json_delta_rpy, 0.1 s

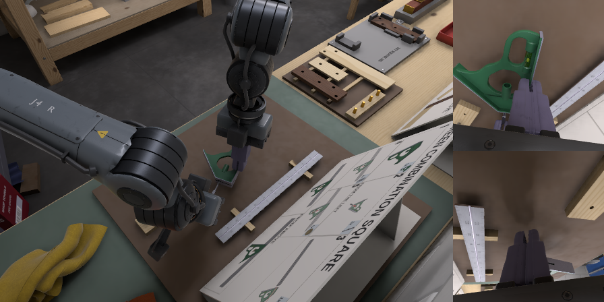R 578 -85 48, -21 48 -85, -91 -41 -1, 4. L 560 19 68, 7 -16 -98, 91 40 0, 2. Base. Camera 850 -277 622, -47 42 -78, 68 73 -1

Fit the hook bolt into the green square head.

{"right": {"position": {"x": -1.1, "y": 0.0, "z": 0.4}, "grip": 0.00}, "left": {"grip": 0.00}}
